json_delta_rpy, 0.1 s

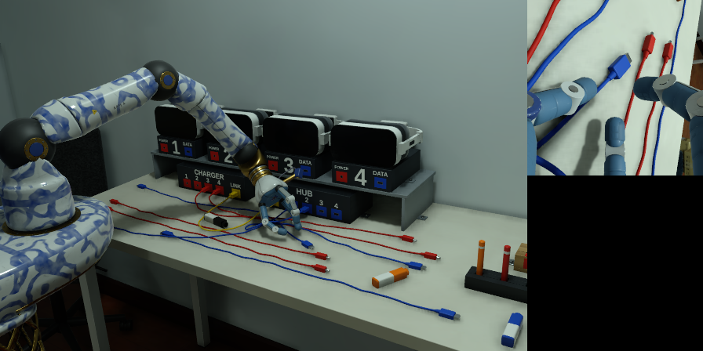R 521 -338 38, -30 -76 -58, -91 4 42, 35, tips 0 -25 146, 22 13 146, -22 13 147. Base. Camera -526 -1036 612, 76 56 -33, 58 -81 -6

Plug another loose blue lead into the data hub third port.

{"arm": {"position": {"x": -4.1, "y": -11.1, "z": -0.4}, "rotation": {"roll": 0.0, "pitch": 0.1, "yaw": 1.4}}}
